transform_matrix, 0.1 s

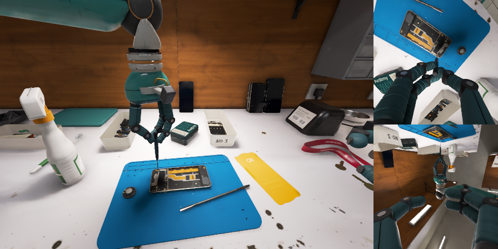R 338 -223 932, 50 87 0, -87 50 -1, 33, tips 0 -26 130, 12 25 131, -12 24 131. L 475 72 867, 0 1 -100, -58 82 1, 0, tips 0 9 145, 12 -7 147, -12 2 144. Base. Head -1 29. Camera 199 -1 1047, 88 -1 -48, -1 -100 0
right matrix: 0.004 -0.867 0.499 0.338 -0.004 0.499 0.867 -0.223 -1.000 -0.005 -0.001 0.932; gripper: 0.033; thumb: 0.000 -0.026 0.130; index: 0.012 0.025 0.131; middle: -0.012 0.024 0.131
left matrix: -0.815 -0.579 -0.001 0.475 -0.579 0.815 0.008 0.072 -0.004 0.007 -1.000 0.867; gripper: 0.000; thumb: 0.000 0.009 0.145; index: 0.012 -0.007 0.147; middle: -0.012 0.002 0.144
base: 0.000 0.000 0.000
head: -0.010 0.498

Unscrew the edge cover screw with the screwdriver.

right matrix: 0.004 -0.867 0.499 0.338 -0.004 0.499 0.867 -0.222 -1.000 -0.005 -0.002 0.932; gripper: 0.034; middle: -0.012 0.025 0.131
left matrix: -0.815 -0.579 -0.001 0.475 -0.579 0.815 0.008 0.072 -0.004 0.007 -1.000 0.864; thumb: 0.000 -0.002 0.140; index: 0.012 0.011 0.137; middle: -0.012 0.006 0.142
head: -0.010 0.495
